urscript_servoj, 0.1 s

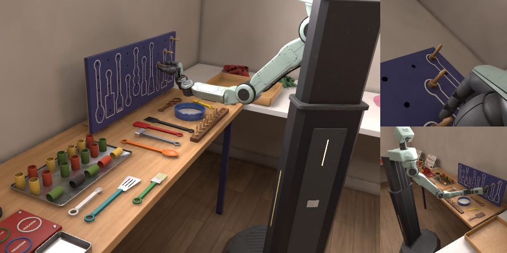R joints -49 33 53 65 32 12, 689 572 206, 56 83 2, 80 -54 26, 12, tips 19 34 149, 20 79 150, 8 51 87, -13 49 78. Torso joints 638. Base. Camera -1281 648 744, 90 -11 -42, -10 -99 5
servoj([-0.8543, 0.5745, 0.9310, 1.1266, 0.5537, 0.2145])
rq_move(228)
set_thumb([0.019, 0.034, 0.149])
set_index([0.020, 0.079, 0.150])
set_middle([0.008, 0.051, 0.087])
set_ring([-0.013, 0.049, 0.078])
set_torso([0.638])
set_base([0.000, 0.000, 0.0000])

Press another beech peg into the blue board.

servoj([-0.8505, 0.5329, 1.0033, 1.1700, 0.5378, 0.1638])
rq_move(229)
set_thumb([0.019, 0.033, 0.149])
set_index([0.020, 0.078, 0.150])
set_middle([0.008, 0.052, 0.089])
set_ring([-0.013, 0.049, 0.079])
set_base([0.000, 0.000, 0.0001])
